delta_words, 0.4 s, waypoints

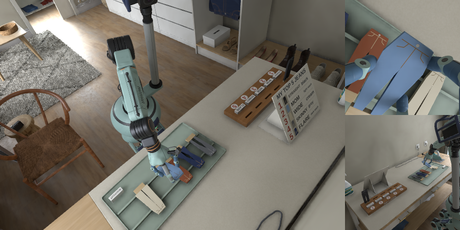R -147 879 462, 26 93 -27, -64 -4 -77, 70, tips 0 -46 147, 37 22 147, -35 20 146. Base. Camera 1001, -11 74 66, 99 15 0

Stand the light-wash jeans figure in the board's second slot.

R right 108 up 29 away 101 tipnear 13 ccw 6 tipright 9 close 14t500511499i495492499m502495499 B500500500
